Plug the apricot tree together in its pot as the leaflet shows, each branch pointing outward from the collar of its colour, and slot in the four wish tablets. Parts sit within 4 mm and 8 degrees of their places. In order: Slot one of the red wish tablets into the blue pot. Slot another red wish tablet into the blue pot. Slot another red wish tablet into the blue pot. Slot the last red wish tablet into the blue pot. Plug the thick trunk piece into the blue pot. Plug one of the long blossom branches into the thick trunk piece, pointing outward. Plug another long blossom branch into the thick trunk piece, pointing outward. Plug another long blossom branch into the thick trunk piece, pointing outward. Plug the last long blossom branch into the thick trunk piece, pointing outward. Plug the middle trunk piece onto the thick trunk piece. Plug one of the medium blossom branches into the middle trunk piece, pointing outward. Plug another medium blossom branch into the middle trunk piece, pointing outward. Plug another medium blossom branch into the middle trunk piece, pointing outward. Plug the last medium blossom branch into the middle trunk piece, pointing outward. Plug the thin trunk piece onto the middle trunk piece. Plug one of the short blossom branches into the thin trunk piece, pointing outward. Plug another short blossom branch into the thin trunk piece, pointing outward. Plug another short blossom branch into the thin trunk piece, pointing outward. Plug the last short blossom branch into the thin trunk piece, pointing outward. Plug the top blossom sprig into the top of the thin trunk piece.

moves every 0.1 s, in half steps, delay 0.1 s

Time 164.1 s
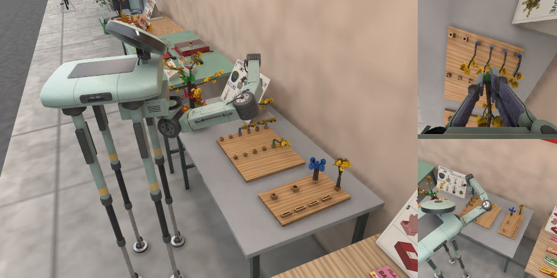C534 R543712638498600493579506561011e532666556

R402446572499480501500
R400446573499480501500
R397446573500480500500
R397446573500482500500
R397448570500482500500e482476592
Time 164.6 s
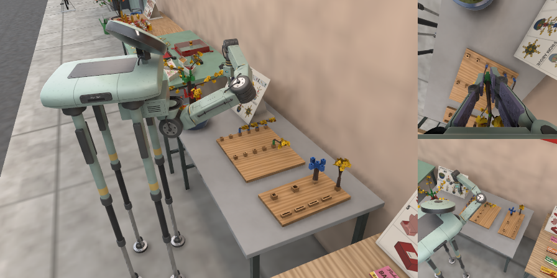C534 R517698656499600491567507574011e529656577

R399450569501482499500e477480592
R396452569503482500500
R393450569503482500500
R392452567503482500500
R393456566503482500500
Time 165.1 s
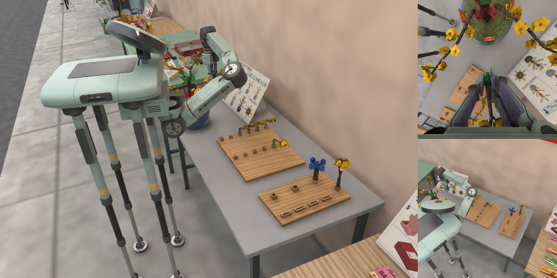C534 R491685674502600492554506584011e520649601

R400462562504484501500
R414470553503486500500
R438486537503490500500
R463498523501494501500
R485504510501498501500
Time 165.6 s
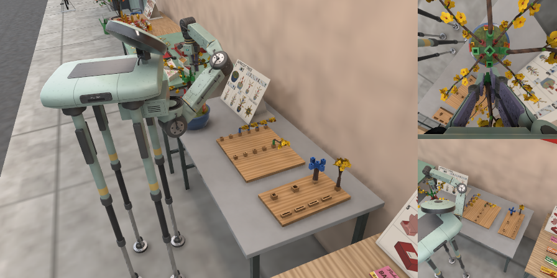C534 R469677687503600494544504590011e508646616

hold
hold
hold
hold
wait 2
R500504503499502499500
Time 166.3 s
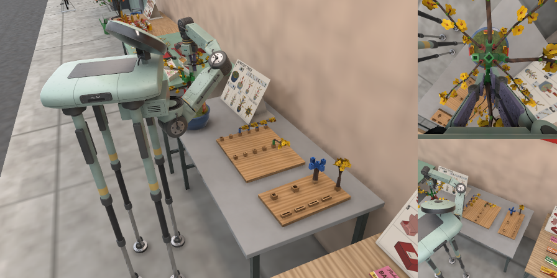C534 R468678688502600494543504590011e508646617

R499506507497506497500
R499510507
R500510503
R501510499
hold
